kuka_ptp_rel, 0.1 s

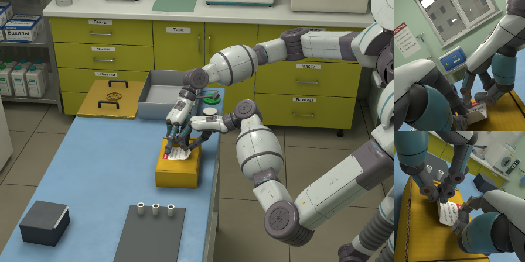R joints 74 52 -71 88 -79 43 138, 756 -207 64, 10 16 -98, 48 86 19, 0, tips 44 96 117, 41 139 148, 7 50 80. L joints 57 12 -66 105 -18 -91 74, 701 -130 110, 47 1 -88, -87 -15 -46, 0, tips 21 -49 153, 31 -64 155, 6 -68 154. Torso joints 534. Base. Camera 511 1496 1247, 8 -83 -55, -100 -10 0

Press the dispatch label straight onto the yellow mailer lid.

; hold
